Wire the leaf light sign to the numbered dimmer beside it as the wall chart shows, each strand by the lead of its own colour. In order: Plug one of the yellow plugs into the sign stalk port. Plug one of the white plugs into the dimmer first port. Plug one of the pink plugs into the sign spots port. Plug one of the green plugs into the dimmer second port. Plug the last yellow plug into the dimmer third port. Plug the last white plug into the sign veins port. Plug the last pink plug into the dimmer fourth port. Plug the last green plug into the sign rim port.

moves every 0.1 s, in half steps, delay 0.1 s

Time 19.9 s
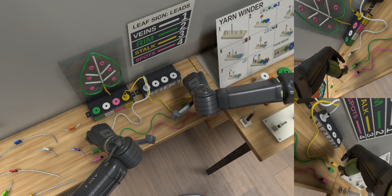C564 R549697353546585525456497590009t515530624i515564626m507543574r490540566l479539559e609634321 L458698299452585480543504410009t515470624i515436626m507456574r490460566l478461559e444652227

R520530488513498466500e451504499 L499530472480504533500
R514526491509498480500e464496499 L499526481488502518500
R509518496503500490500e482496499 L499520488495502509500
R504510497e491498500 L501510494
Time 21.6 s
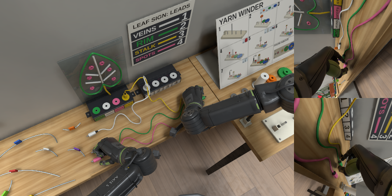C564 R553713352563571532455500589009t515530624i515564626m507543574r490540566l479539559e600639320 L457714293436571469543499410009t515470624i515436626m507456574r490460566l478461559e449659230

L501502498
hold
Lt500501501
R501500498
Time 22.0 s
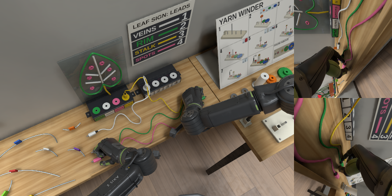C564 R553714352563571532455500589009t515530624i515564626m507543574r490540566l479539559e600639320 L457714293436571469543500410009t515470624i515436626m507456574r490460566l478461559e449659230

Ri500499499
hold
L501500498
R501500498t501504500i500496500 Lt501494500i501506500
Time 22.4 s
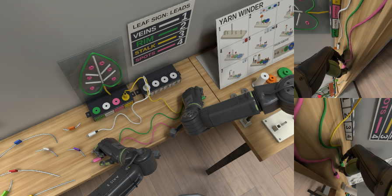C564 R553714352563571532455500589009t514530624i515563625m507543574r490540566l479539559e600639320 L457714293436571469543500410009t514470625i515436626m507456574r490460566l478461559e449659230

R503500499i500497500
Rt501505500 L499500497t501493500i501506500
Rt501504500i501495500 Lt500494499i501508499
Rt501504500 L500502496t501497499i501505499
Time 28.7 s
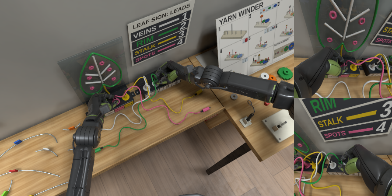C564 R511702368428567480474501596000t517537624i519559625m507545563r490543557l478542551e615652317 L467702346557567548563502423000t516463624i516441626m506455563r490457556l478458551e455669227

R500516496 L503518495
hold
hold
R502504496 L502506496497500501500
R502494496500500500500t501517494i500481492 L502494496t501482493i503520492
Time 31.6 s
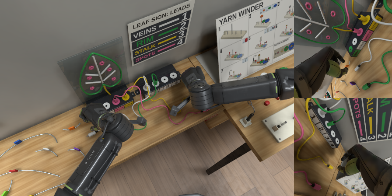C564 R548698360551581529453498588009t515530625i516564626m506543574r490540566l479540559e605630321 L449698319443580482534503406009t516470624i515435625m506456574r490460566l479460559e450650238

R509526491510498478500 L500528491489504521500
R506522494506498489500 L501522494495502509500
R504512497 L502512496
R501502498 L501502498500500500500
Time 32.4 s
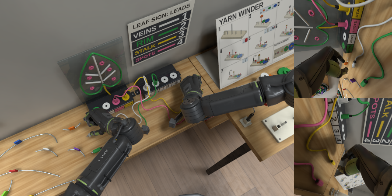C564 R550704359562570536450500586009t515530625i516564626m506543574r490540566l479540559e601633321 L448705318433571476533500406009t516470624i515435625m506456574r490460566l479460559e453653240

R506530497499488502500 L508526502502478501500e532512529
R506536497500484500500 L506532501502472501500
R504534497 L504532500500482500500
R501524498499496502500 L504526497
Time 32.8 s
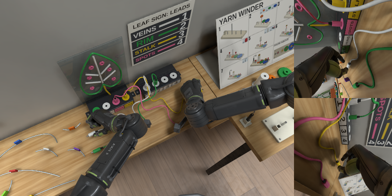C564 R551711359558571541442500582009t515530625i516564626m506543574r490540566l479540559e603636321 L450711318438571466547500412009t516470624i515435625m506456574r490460566l479460559e460656245

R499514497 L499516497
R501506498 L499508497
R501502498 L501502498
hold
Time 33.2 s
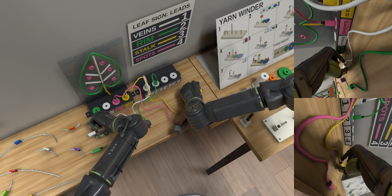C564 R551714359557571541442500581009t514530625i515564626m506543574r490540566l479540559e603637320 L450714318438571467547500412009t515470624i515436625m506456574r490460566l479460559e461657245

hold
Rt501500499
Rt501507500i500495500 Lt500496500i500503500
Rt500506500 L499498497
R504502500i501494500 Lt500496500i500504500
Rt501506500i501493500 L499500497t500496500i500504500
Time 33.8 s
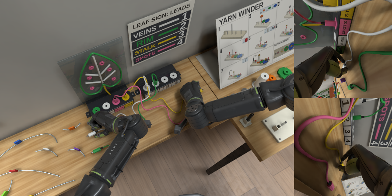C564 R551714359557571541442500581004t514534625i515562626m506543574r490540566l479540559e603637320 L450714318438571467547500412005t515467624i515438625m506456574r490460566l479460559e461657245

Rt501501500i501493500 Lt500496500i500504500
Rt501506498i501493498 Lt500498500i500502500
Rt501511496i502488495m500500497r500500497l500500498 Lt501496498i501505498r500500499
Rt502516494i503484493 Lt502491497i502510497m500500497r500500497l500500498
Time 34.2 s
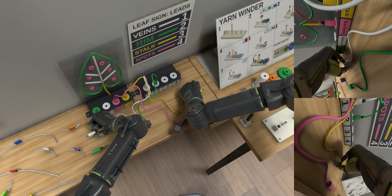C564 R551713359557571541442500581002t515535625i515560627m506543574r490540566l479540559e603637320 L450714318438571467547500412003t515465625i515439626m506456574r490460566l479460559e461658245

R504500497m500500497l501500497 L499498497t502487495i503514495
R502492496i503483494m500500497r500500497 L501490498m500500497r500500497l501500497
R499480497m500500497l501501498 L503478499501498498500i502514495m500500497r500500497
R493462501494502511500t501513496i502486495m500500497r500500497l500500498 L505462503507498490500t501490497i501511496m500500497l501500498
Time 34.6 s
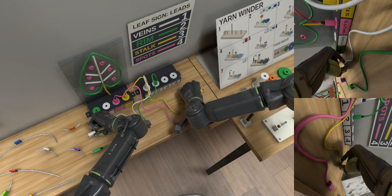C564 R551713359557571541442500581000t515536624i516559626m506544570r491540562l479540556e603636321 L450713318438571467547500412000t515464624i517440625m506456571r490460563l479460557e460657245

R490450502490504522500t501508498i501491497m500500497r500500497l500500498 L506450506513498480500t500495499i500507498m500500497r500500497l500500498
R486448504485508533500t501507498i501492498m500500497l500500498 L503450506521496470500t500496499i500505498m500500497r500500497l500500498
R482454508480508541500t501508498m500500497r499501498l500501498 L504454509525496461500t501495499m500500497l500500498
R478460511478508545500m500501498 L505460512527496458500i501505499m500500497r499499498l500499498e467488469
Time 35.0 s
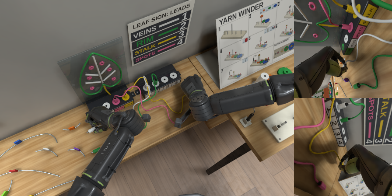C564 R548704360544584532446497584001t515535625i516559626m506544567r491540559l479540554e612631321 L451704320452584474550502413002t515465624i516441625m507456567r491460559l479460554e454654240

R476464510477510547500 L506464514529496459500e470488471
R474468511477510547500 L506466514529494459500e478498470
R473472513478508545500 L507470517529496459500
R472476514478508545500 L507476517529496459500
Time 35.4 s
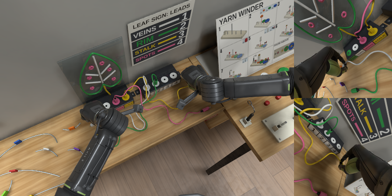C564 R541697362513598514453494588002t515535625i516559626m506545565r490541558l478541553e620631320 L454697324482598493554504416002t515465624i516440625m507456565r490459558l479459553e449653234

R471478516480510546500 L507480517527496458500
R469482515480510546500 L506482519527496458500
R469488515478508545500 L505488521529494459500
R471492516477508547500 L505492521529494459500
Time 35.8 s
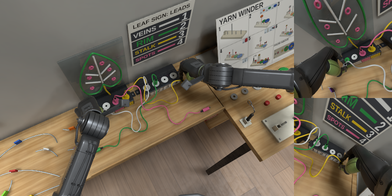C564 R533694365480598499462493592002t514535625i516559626m506545565r490541558l478541553e624634319 L456693330513598513557504418002t515465624i516440625m507456565r490459558l479459553e447657228

R473496517479510548500 L505496521530496457500
R475500516480510546500t501509497r500501500 L503500520530496457500e501524480
R475506516479508543500 L503504520528496461500t501493498i500506498r500498500
R475510516481508540500t501508498 L499510522524496463500t501494498i500505498
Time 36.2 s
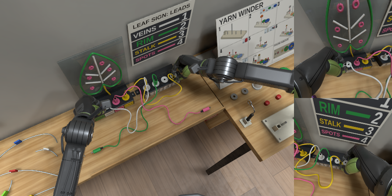C564 R526693369448584486470497595002t514535625i516559626m506545565r490541558l478541553e625641318 L458693336541584534561502421002t515465624i516440625m507456565r490459558l479459553e447662223

R474514518485508533500 L499516522521496470500r500499500
R483516516492504519500 L497514519511498483500
R490512510498502508500 L498512512506500494500
R495506504 L499506506
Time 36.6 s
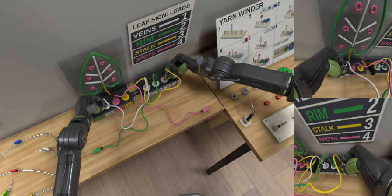C564 R520696373432571481474501597002t514535625i516559626m506545565r490542558l479541553e622646318 L458696341555571544563500422002t515465624i516440625m507456565r490458558l479459553e450666224

R497502501 L502504501
hold
hold
hold
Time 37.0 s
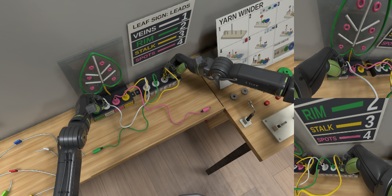C564 R520697374431570482475500597002t514535625i516559626m506545565r490542558l479541553e621646318 L458697342555571545563500422002t515465624i516440625m507456565r490458558l479459553e450666224

hold
R501498498499500497500 L500500496
R502500496497500494500 L501504494
R500502496e488492505 L503506495
R499504497 L502508496
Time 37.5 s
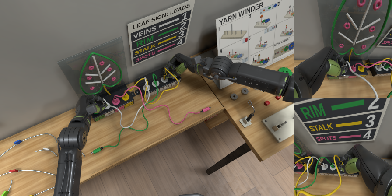C564 R520698374433572480475503597002t514535625i516559626m506545565r490542558l479541553e620645318 L458698341555571545563500422002t515465624i516440625m507456565r490458558l479459553e450667224

R501504498 L501508498
R502504496498500499500 L501506498
L501504498
Rt502510497i502491497r500501499
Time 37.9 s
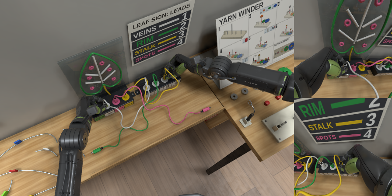C564 R520698374433572480475503597002t515535625i516559626m506545565r490542558l479541553e620645318 L458699341555570545563501422002t515465624i516440625m507456565r490458558l479459553e451667224

Rt502512496i502490496m500500499l500500499 Li501506498
R499502497t502513496i502488496m500500498r500501498l500501499 Lt500493498i501508498m500499499r500499499
Rt501514495i501487495l500501499 Lt501491497i502509497l500499499
Rt501515495i502485495 Lt501490497i502510497m500499498r500499498
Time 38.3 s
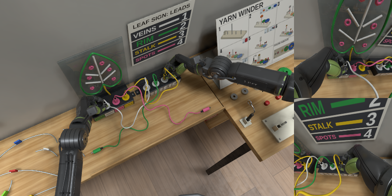C564 R520698374433572480475503597001t515536624i516559626m507545564r490543557l478542552e619645318 L458699341555570545563500422002t515465624i516441625m507455564r490457558l479459552e451667224

Ri502484495 Lt501487496i502512496l500499499
R502498496 Li502513496
R502496496i503484494
R501492498
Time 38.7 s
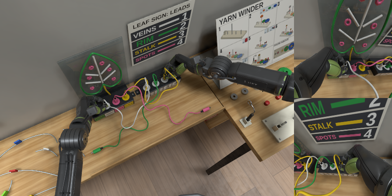C564 R520698374433572480475504597001t515536624i516559626m507545563r490543556l478542551e620645318 L458700341555571545563500422001t516464624i517441625m507455563r490457556l478458551e451667224

R501490498t502511497i502489496l500500499
R501492498t501507498i501493498
Rt501508498m500500501l500499500
R501500498r500500501l501499501
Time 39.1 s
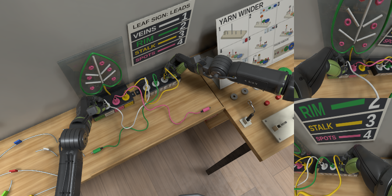C564 R520698374434572480475504597002t515535625i516559626m507545563r490543556l478542551e620644318 L458700341555571545563500422001t516464624i517441625m507455563r490457556l478458551e451667224

R501502498
R501504498
R502504496
R500504496
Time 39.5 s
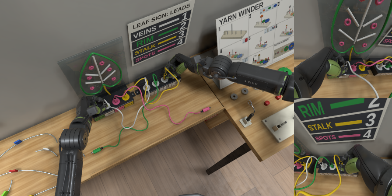C564 R520698374433572480475503597002t515535625i516559626m507545564r490543557l479541552e620645318 L458700341555571545563500422001t516464624i517441625m507455563r490457556l478458551e451667224

Rt501510497i501491497m500500501
Rt501511496i501489496m499500500
R501504498t501512496i501488496m500500499r500500499l500501500
Rt502514495i502486495
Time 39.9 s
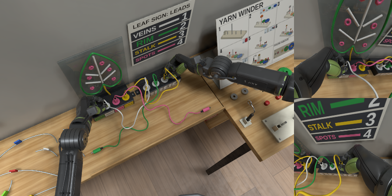C564 R520699374433572480475503597001t515536624i516559626m506545564r490543557l478541552e620645318 L458700341555571545563500422001t516464624i517441625m507455563r490457556l478458551e451667224

Rt502515495i503485495l500501499
Rt502519493i503482493 Lt502484495i502515494
R500504496t502525490i504475489 L501502498t503478491i503522490
R501506494t502526489 L502504496t503477490i503523489
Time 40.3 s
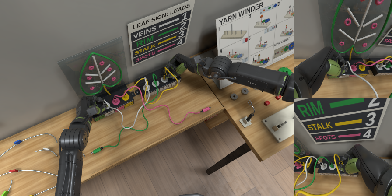C564 R520699374433572480475503597000t516536624i516559626m507545563r490543556l478542551e619645318 L458700341555571545563500422001t516464624i517442625m507455563r490457556l478458551e451667224

R501510494i504474488 L504508497t502476490i503523489
R503512495 L502512496
R500514496 L501514498
R500516496 L501516498
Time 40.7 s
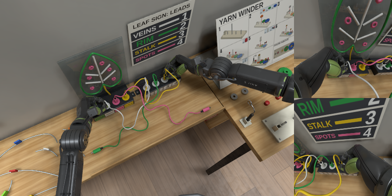C564 R521700373433572480475503597000t516537624i518559626m507545563r490543556l478542551e619646318 L458701341555570545563501422001t516464624i518442625m507455563r490457556l478458551e451668224

R500518496 L504520497
R500520496 L502522496
R501522494 L502522496
R501522494 L502520496
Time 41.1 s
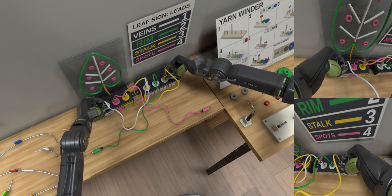C564 R520700373432571481475502597000t517537624i518559626m507545563r490543556l478542551e619646318 L458702341555570546563501422000t516464624i518442625m507455563r490457556l478458551e452668224

R503522495
L502518496
hold
hold
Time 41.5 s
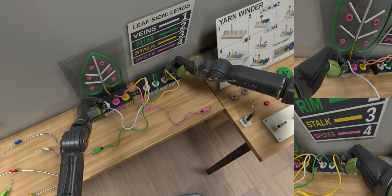C564 R521701373433571480475503597000t516537624i518559626m507545563r490543556l478542551e619647318 L458702341555570546563501422000t517464624i518442625m507455563r490457556l478458551e452668224

R500504496 L502506496497500501500
R499494497500500500500t502519493i501479491 L499496497t501482494i501518493
R501492498t501507498i500493498 L499494497500500500500t500494498i500506498
R502492496t501499500i501501500 L500492496t501501500i501499500
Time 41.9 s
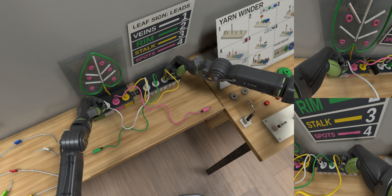C564 R520701373433571480475503597001t515536624i516559626m507545563r490543556l478542551e620646318 L458701341555570545563501422001t516464624i516441625m507455563r490457556l478458551e451668223

R502492496t501497500i501503500 Lt501503500i501497500
R502490496t501495500i501505500 L500490496i501498500
R506486497t500495499i499504499m500499505r500499502l500498504 L497486494
R514480496501500498500t499496500i498502500m500500506r500498506l500499503 L493480487499500502500
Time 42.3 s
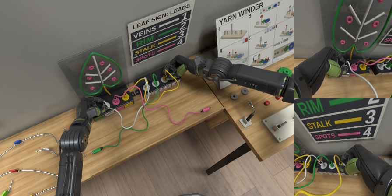C564 R521699373433571480475503597007t516532624i518564626m507544564r490542557l478542551e621646318 L457700340555570546563501422006t517467624i518438625m507455563r490457556l478458551e451668223

R527472492505498491500t499498500m500500506r500499505l501498506 L490472476495500509500t500502500m500501502r500501502l500501501
R538466484508496481500m500500506r500499503l500500503 L487464466489502517500t499502500i498499500m500501506l500502503
R540468476513496468500m500499505r500500502l500500503 L489466460480504528500t499502500r500502506l500501503
R535474469516496458500i499499499r500500502l500500502 L496472461475506539500t499502500m500500506r500501504l501501505
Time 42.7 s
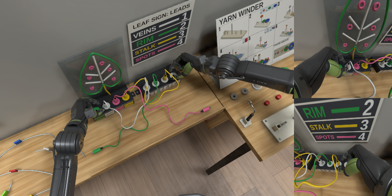C564 R528693371443581484473501596009t515530624i516564626m507543572r490541562l478540557e627639318 L454694334546580539562502421007t516469624i516437625m507456568r490458559l478460554e446664219

R534482466517496452500r500500503 L500480462473506542500i499499500m500500502l501501504e481462506
R534488462518494450500 L501486460473506542500t499501500m500500502r500500502l500500503
R534492457517494452500r500500502l500500501 L502490458473506542500m499500502r500500502l500500502
R534496454518494453500m499500501 L505492457470506543500r500500502l500500502
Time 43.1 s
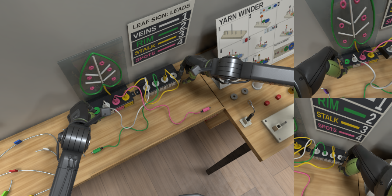C564 R538691362480598495469498595009t515530624i515563625m507543574r490541565l478540558e628632319 L453692323515598517556505418009t515470624i515436625m506456571r490459563l478460558e443657220

R534500453519494451500 L507498458470504543500m500500502r500500502
R533504452518496450500r500499501l501499501 L509502457473504542500m500500502r500500502
R530510453517496452500 L511508458473506542500m500500502
R527514453517494452500e454480509 L510510460470506543500m500500502r500501501
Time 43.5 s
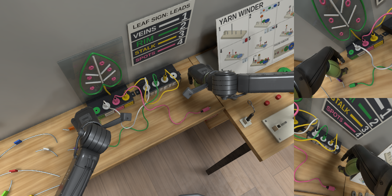C564 R546692354511599507466497594009t515530624i515563625m506543574r490540566l479539560e624627320 L453693315487599498552506415009t515470624i515436625m506456573r490459565l478460559e443653223

R526518455517494452500e445484509 L511516463470506543500
R524518459517496452500e437496507 L511518467472506544500
R522524459518496450500 L512522470471504541500
R517526464518494453500 L511522474473504542500
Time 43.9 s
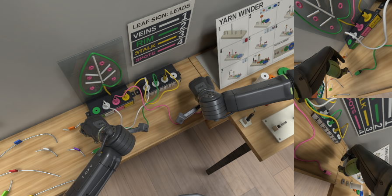C564 R552696346545587521461498592009t515530624i515563625m506543574r490540566l479539560e611626321 L454697307456587479547503412009t515470624i515436625m506456574r490460566l478460559e446653230

R513530471515496458500 L510528478476504537500e524502536
R512530477512498465500 L509530482479504530500
R509526484507498479500 L506526489488502518500
R505520491 L504522493494502508500
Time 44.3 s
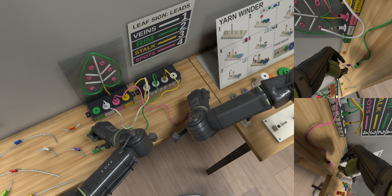C564 R555703341564571529458500591009t515530624i515563625m506543574r490540566l479539560e600629321 L455703303437571469544500410009t515470624i515436625m506456574r490460566l478460559e451655236

R503510495501500498500
L502502496
hold
hold
R502508501 L501508498
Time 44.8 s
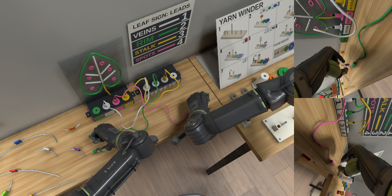C564 R555704341564570530458500591009t515530624i515563625m506543574r490540566l479539560e599630321 L455704302436570468544500410009t515470624i515436625m506456574r490460566l478460559e451655236

R502518501 L502518496
R502530501 L502530496502498501500
R501536498 L501534498
R501532498 L501532498
